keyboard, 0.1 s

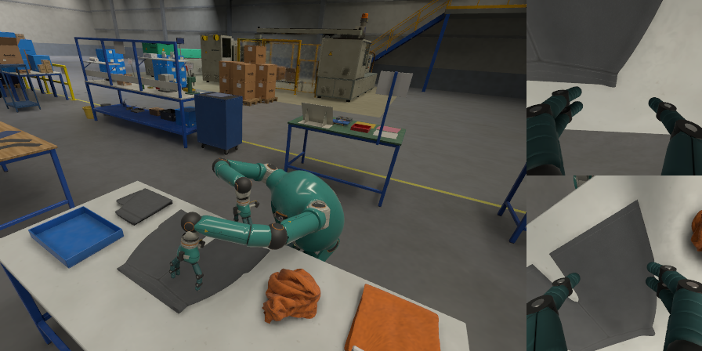R -61 756 938, 0 100 0, 56 0 -83, 94, tips 0 -58 146, 12 53 147, -12 53 147. L -249 774 657, -12 97 -19, 86 1 -51, 94, tips 0 58 146, 12 -53 147, -12 -53 147. Base. Camera 909, 2 45 89, 100 -5 0

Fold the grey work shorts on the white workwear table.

R> d5 f2 q1 x16 thumb 0 3 0 index 0 -2 0 middle 0 -2 0 L> a2 f3 x16 thumb 0 -3 0 index 0 3 0 middle 0 3 0
